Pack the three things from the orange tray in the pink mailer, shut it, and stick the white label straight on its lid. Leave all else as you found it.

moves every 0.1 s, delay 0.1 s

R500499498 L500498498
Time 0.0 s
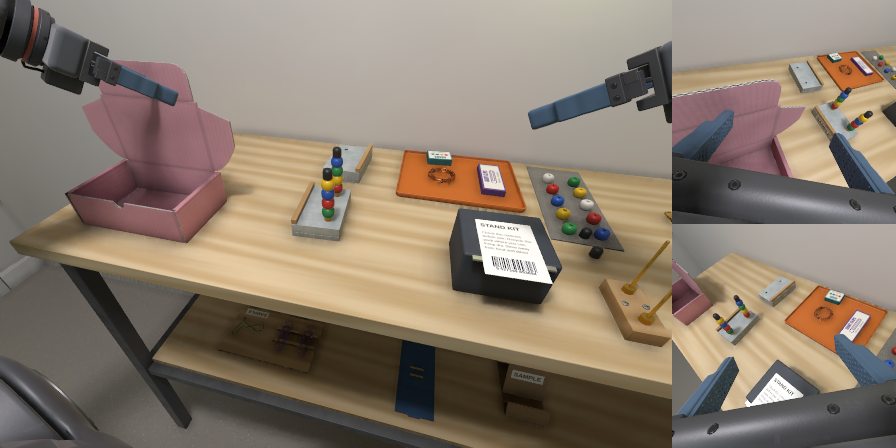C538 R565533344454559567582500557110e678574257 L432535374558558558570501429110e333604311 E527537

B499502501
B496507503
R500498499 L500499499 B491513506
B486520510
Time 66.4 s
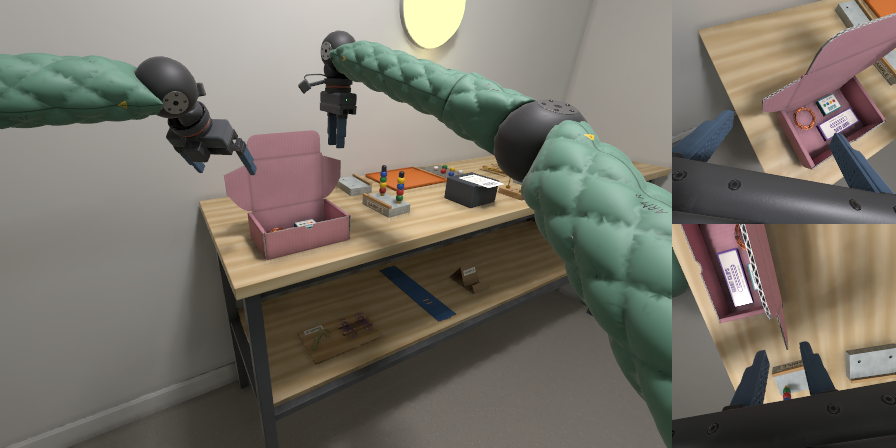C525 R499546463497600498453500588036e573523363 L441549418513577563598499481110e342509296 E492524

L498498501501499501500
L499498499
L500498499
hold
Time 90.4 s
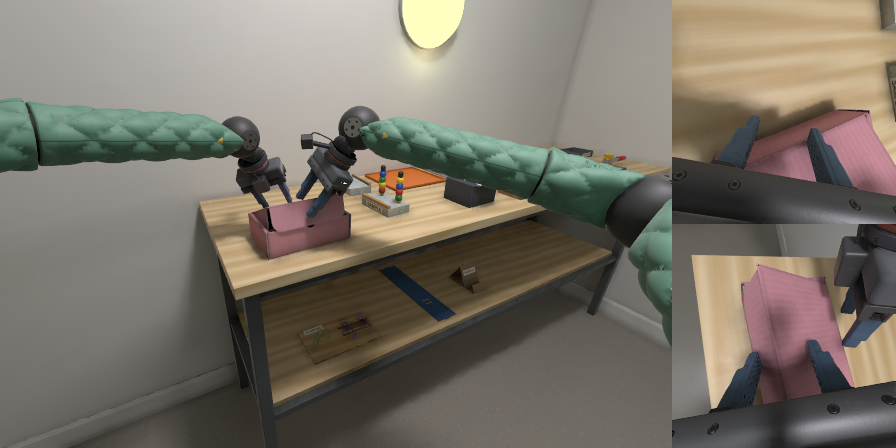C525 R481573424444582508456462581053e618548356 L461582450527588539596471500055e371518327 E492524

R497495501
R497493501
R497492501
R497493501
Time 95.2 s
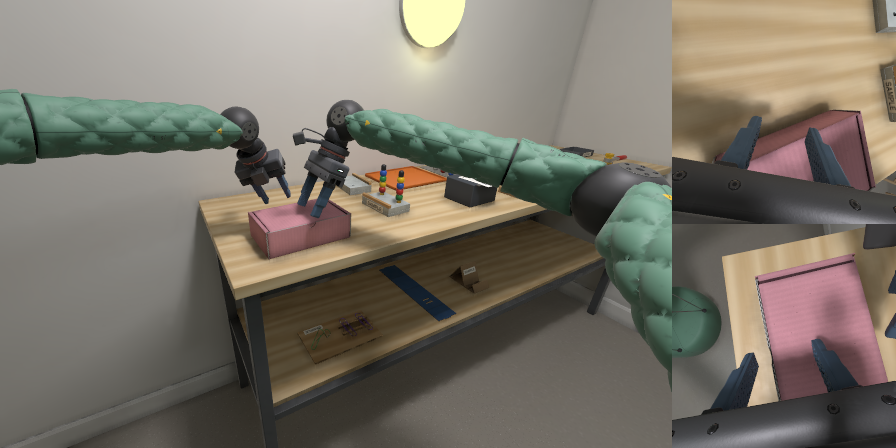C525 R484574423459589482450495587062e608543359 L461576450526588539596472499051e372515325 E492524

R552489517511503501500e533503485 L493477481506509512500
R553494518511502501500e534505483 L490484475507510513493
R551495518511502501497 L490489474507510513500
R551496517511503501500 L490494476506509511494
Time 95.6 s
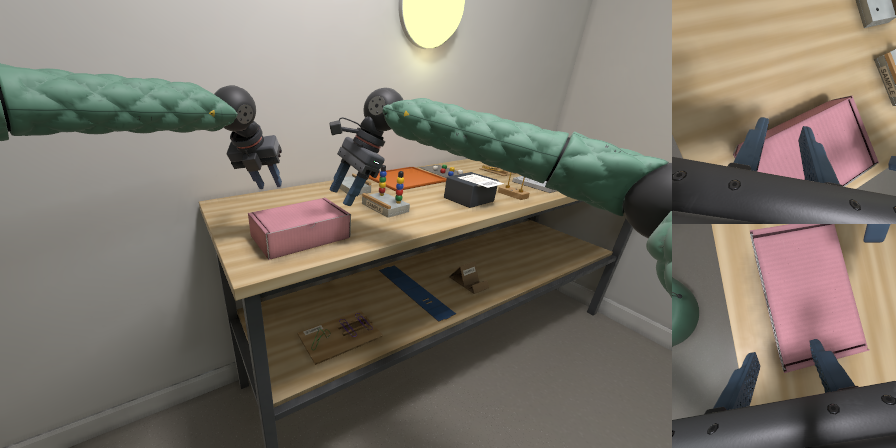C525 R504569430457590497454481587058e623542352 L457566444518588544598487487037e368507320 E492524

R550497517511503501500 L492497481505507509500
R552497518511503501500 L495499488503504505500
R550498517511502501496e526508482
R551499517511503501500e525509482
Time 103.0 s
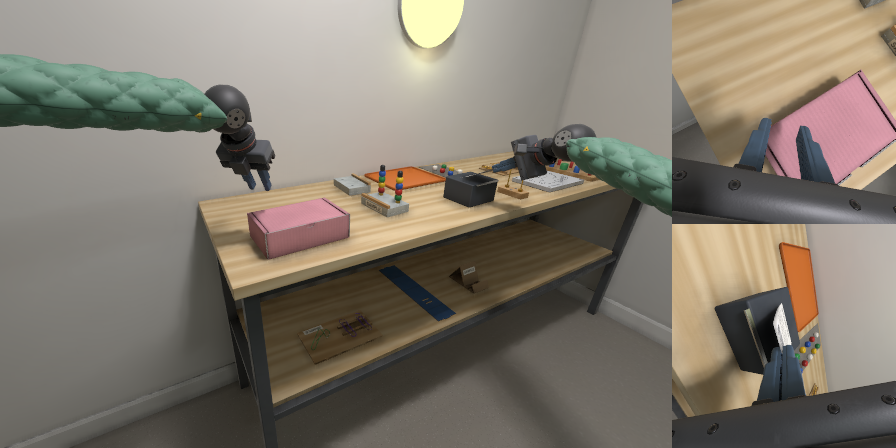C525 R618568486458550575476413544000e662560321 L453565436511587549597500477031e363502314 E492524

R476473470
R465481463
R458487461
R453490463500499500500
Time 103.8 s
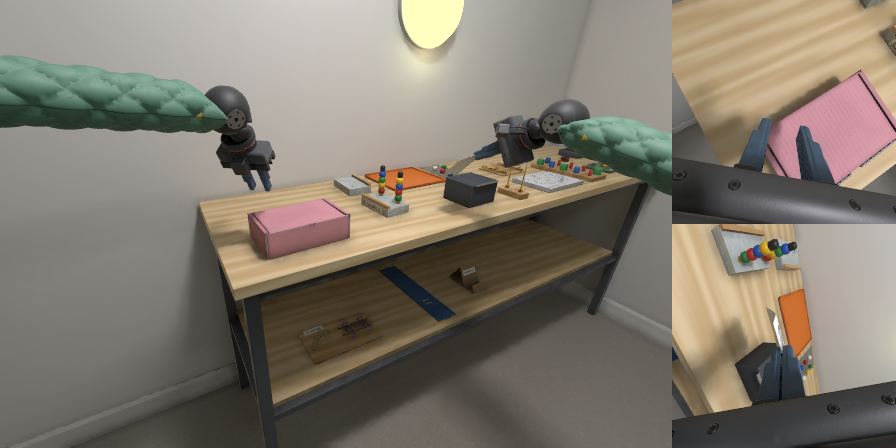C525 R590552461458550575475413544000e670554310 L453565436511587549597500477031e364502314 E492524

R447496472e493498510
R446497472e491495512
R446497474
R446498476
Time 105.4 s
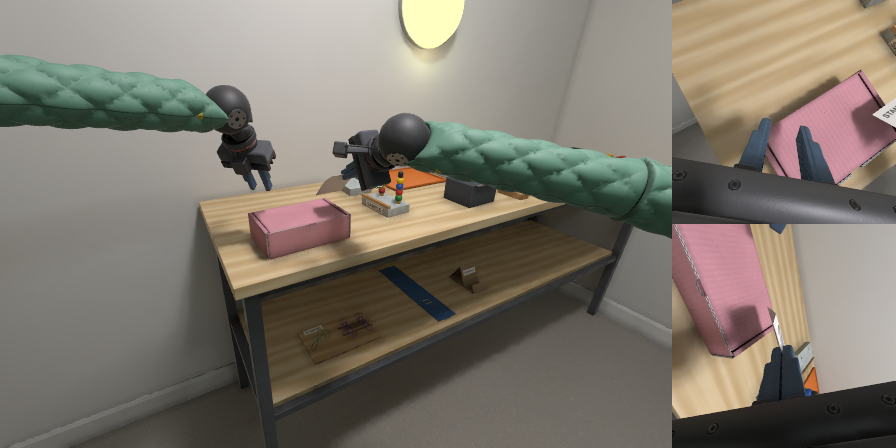C525 R502556429457550575475414544000e641548341 L454565436511587549597500477031e364502314 E492524

R450510500
R461509503
R478505502
hold
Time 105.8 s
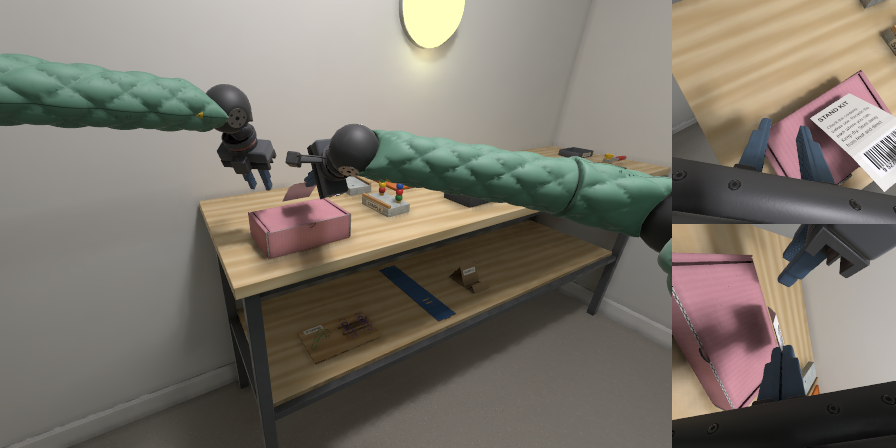C525 R482560429457550575475414544000e625548352 L454565436511587549597500477031e365502314 E492524

hold
hold
hold
hold
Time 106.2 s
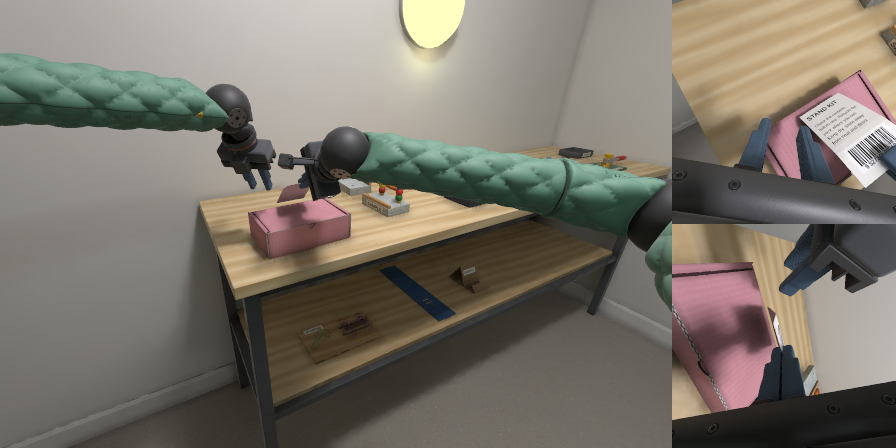C525 R480561429457550575475413544000e623548353 L454565436511587549597500477031e365502314 E492524

hold
R500499499
R500499499
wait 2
R501503499
R503508498
R504512497
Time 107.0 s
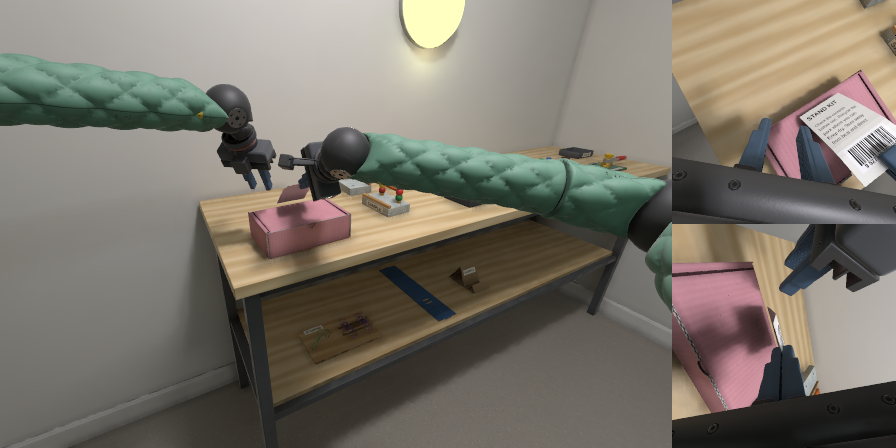C525 R480562430457550575475413544000e624548353 L454565436511587549597500477031e365502314 E492524

R504512495 L501499500
R503512494 L507502502
R503512493e501508500 L515506505
R502512494e501506500 L522509508
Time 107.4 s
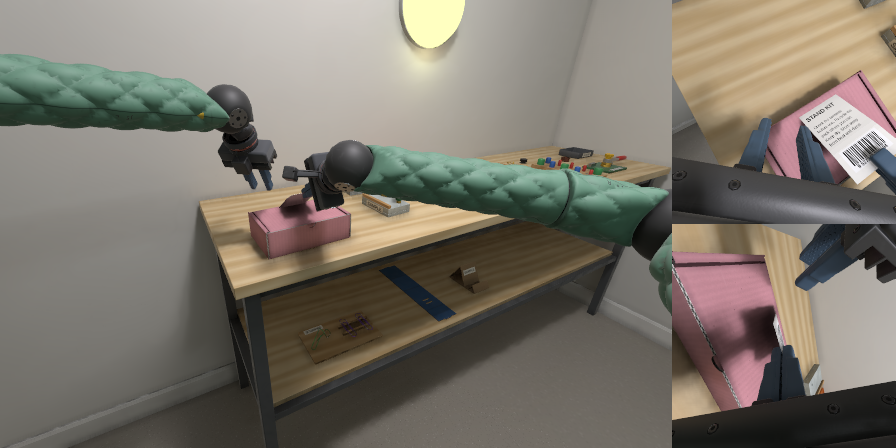C525 R481566428457550575475413544000e626552352 L454565437511587549597500477031e366502315 E492524

R502512495 L526511510
R502512496 L527512511
R501512496 L528512511
R501511497 L523514508
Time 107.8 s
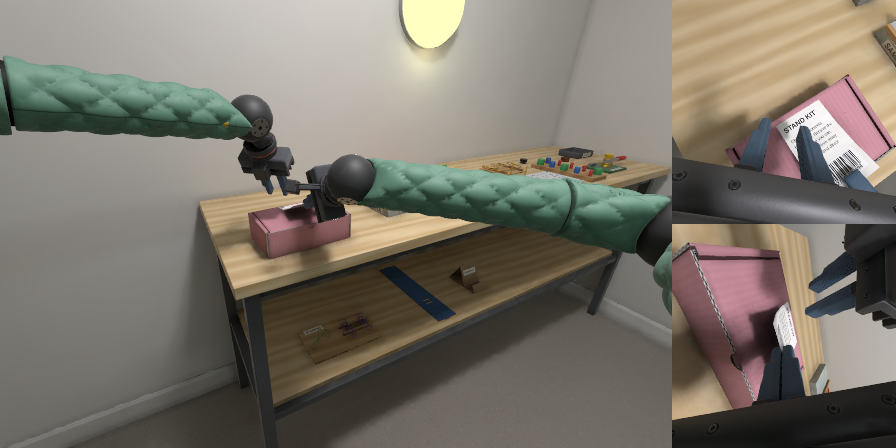C525 R482573426457550575475413544000e627554351 L465570441511587548597500477031e374504321 E492524

R500509497 L517515506
R500504498 L509515502
L503514499
R499499499 L499510498e505509507
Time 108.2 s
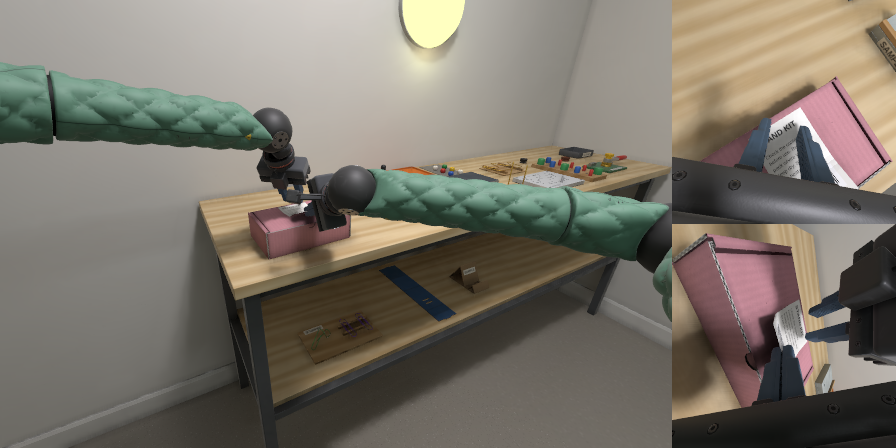C525 R483577426457550575475414544000e627556351 L472576444511587548597500477031e380507326 E492524

L499505499
hold
L500502499
hold
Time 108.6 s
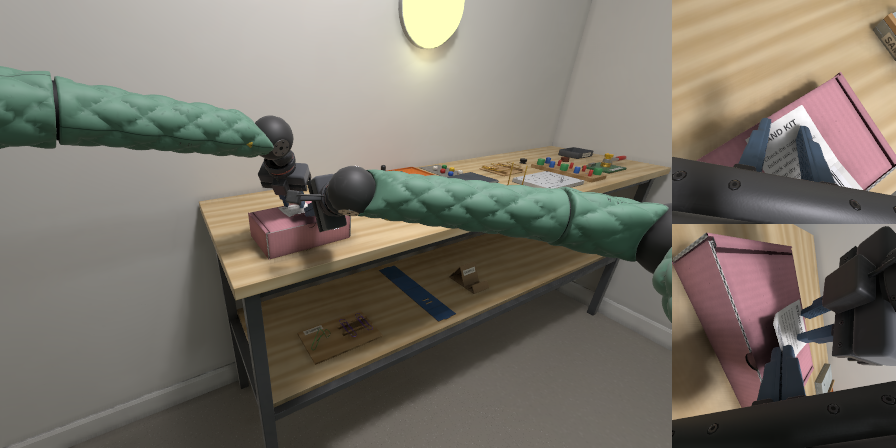C525 R483577426457550575475413543000e627557351 L472580444511586549597501477031e380507327 E492524

hold
R499496499500500500515
R499495498
R499495498
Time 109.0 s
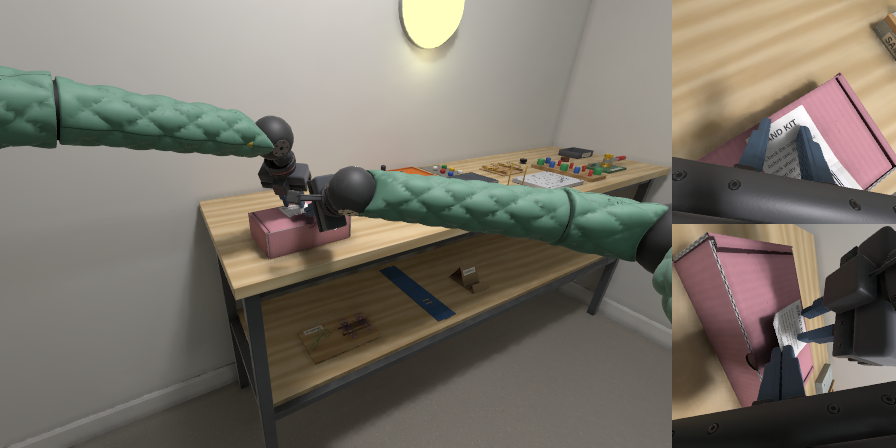C525 R483577426457550575475413543000e627556351 L472580444511586549597501477031e380507327 E492524

R500496497
R502495495
R505493491
R508490487
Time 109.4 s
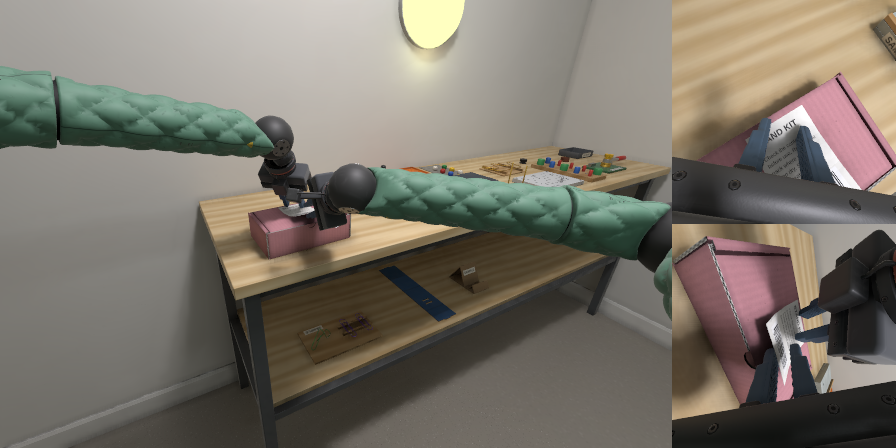C525 R483576425457550575475413543015e628556351 L472580444511587549597501477031e380507327 E492524

R512487483500499500511
R518484482
R525483484500500500524e521492485 L500501499
R531482485 L500497498
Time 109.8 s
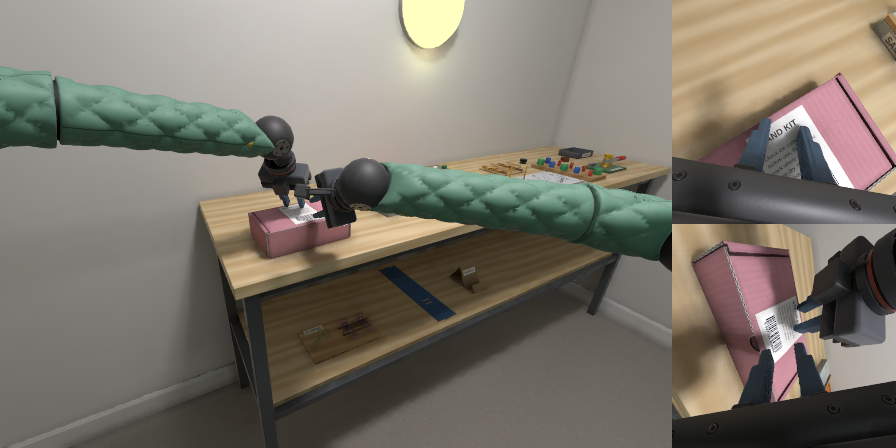C525 R488571419456550575475413543026e634554347 L472580444511587549597501477031e380507327 E492524

R533482486500500500513 L502492495
R534482487 L507489487
R533482486500500500508 L511490478
R530484487 L513494473
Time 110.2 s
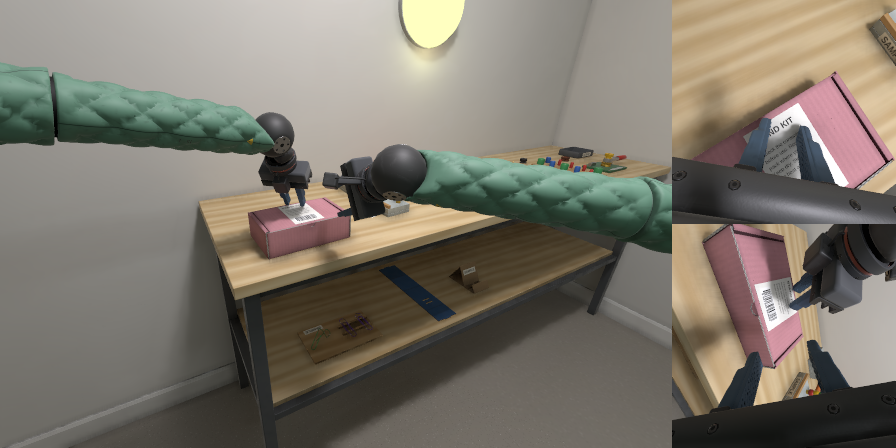C525 R502565414456550575475413543052e646551338 L474578442511587549597500477031e380505326 E492524

R523487490 L513497474
R513493495 L509503482
R503497498 L504509490
L500511496e505506506
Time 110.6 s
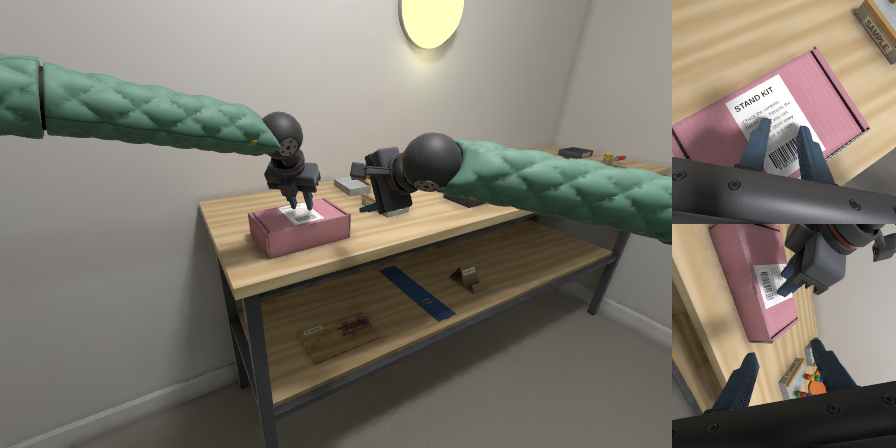C525 R512560410456550575475413543060e653550331 L479577433511586549597501477031e379502324 E492524

L500508498
L500502498
L500501498
hold
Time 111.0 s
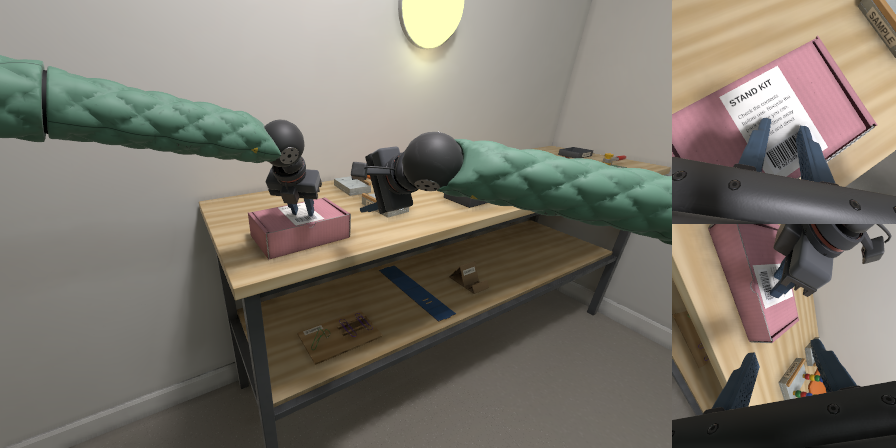C525 R512560410456550575475413543060e654550330 L479580432511587549597500477031e379502324 E492524

hold
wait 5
L500494499
L499485498500500500505
L495473493
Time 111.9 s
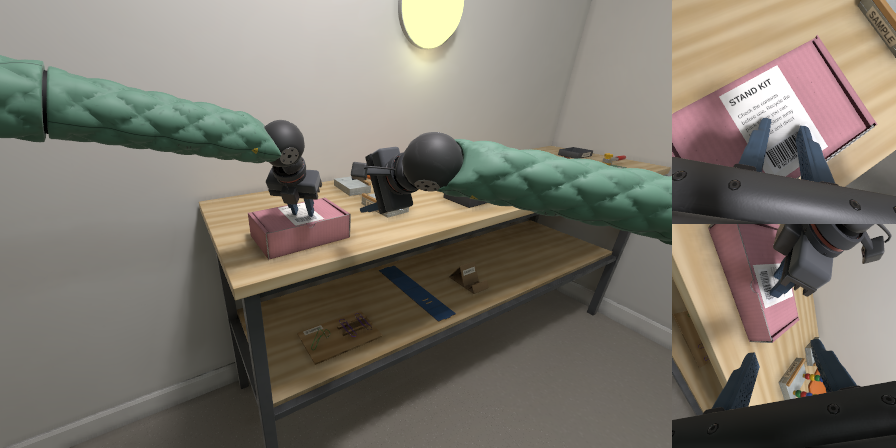C525 R512560410456550575475413543060e654550330 L479580432511587549597501477031e379502324 E492524

L489465486500500500513
L484460480
R498498498 L480462476500500500509e483489482
Re498499502 L479463475e481488480
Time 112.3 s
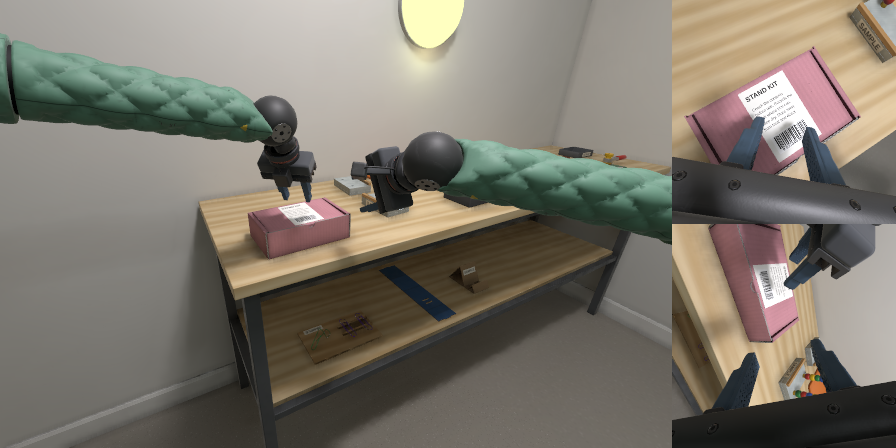C525 R512560410456550575475413543060e654550330 L476568428511587549597501477045e375497319 E492524

L480465475500500500506e482490481
L483469478e485494484
L485474482e488496487
L491486490
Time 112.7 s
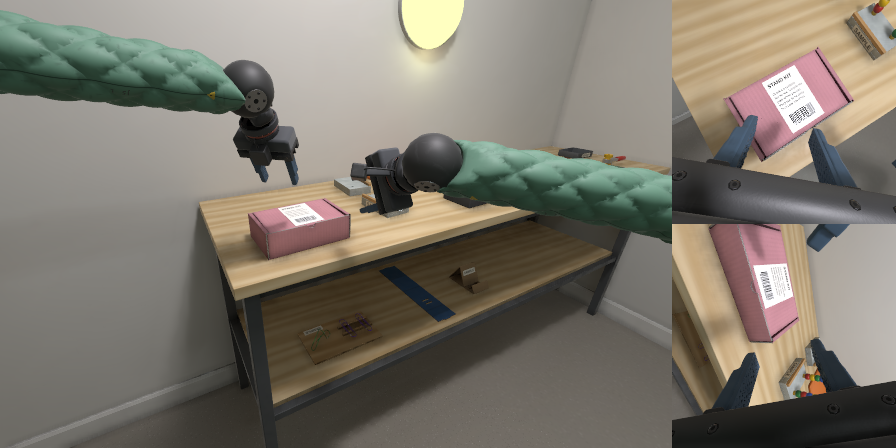C525 R512560410456550575475413543060e654550330 L468554418511586549597501477060e366491308 E492524

L496493496
hold
hold
hold
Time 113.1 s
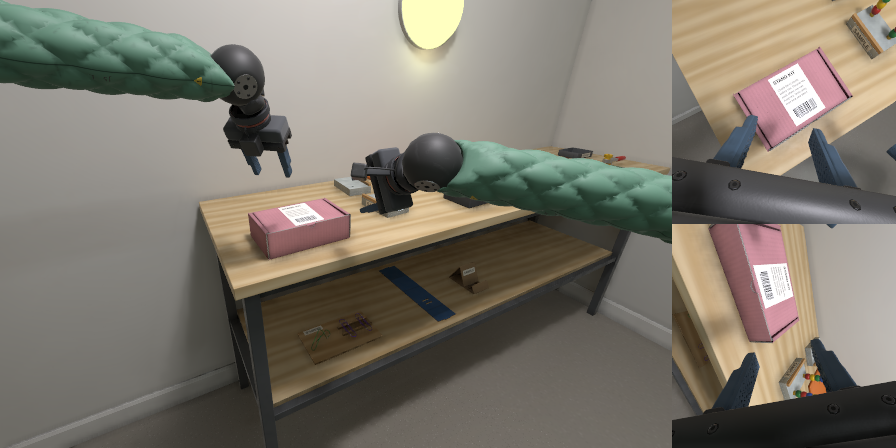C525 R512560411456550575475413543060e654550330 L466550416511586549597501477060e364490306 E492524

hold
hold
hold
hold
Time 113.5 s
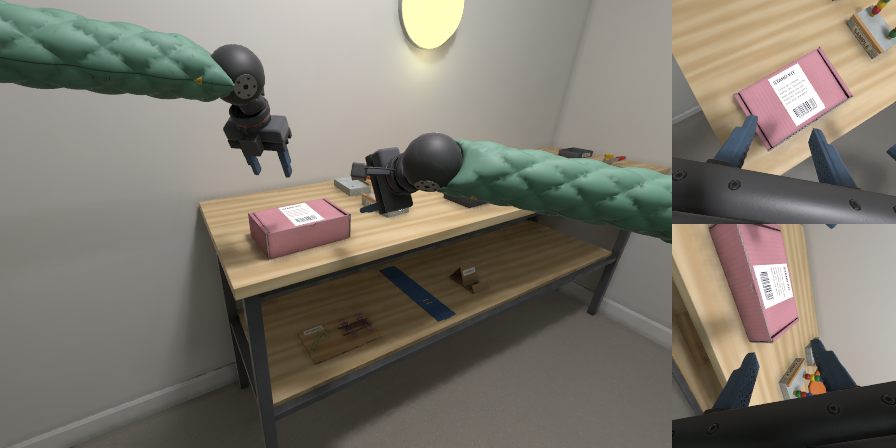C525 R512560410456550575475413543060e654550330 L466550416511586549597501477060e364490306 E492524

hold
hold
hold
hold
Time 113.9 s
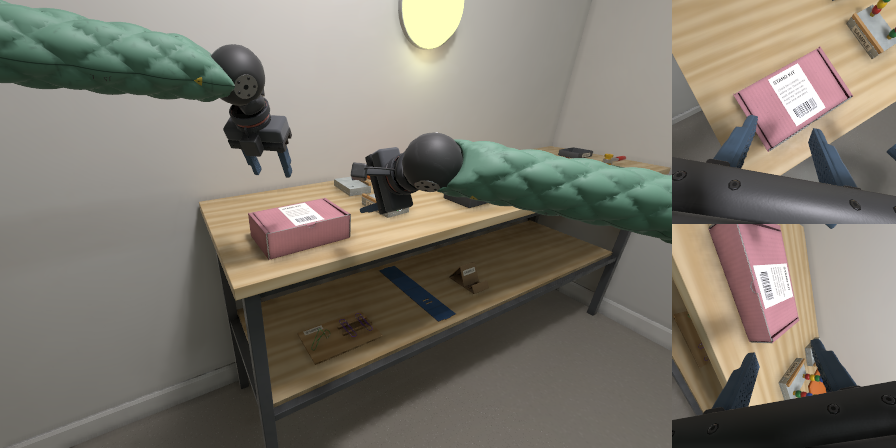C525 R512560410456550575475413543060e654550330 L466550416511587549597501477060e364490306 E492524

done
